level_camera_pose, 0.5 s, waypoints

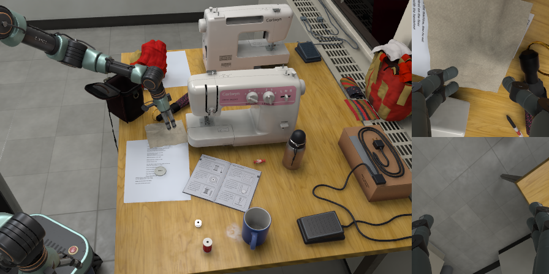R -333 861 349, 0 100 0, 46 0 89, 126, tips 0 -75 146, 12 74 147, -12 74 147. L -140 1093 1164, 19 98 5, -38 3 92, 60, tips 0 39 145, 12 -38 146, -12 -38 147. Camera 1984, 1 72 70, 100 -2 0
R417715337500600500546500589126t500500500i500500500m500500500 L465773541519598505462503592060t500500500i500500500m500500500

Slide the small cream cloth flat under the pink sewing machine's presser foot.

L469776542510600502475501597059
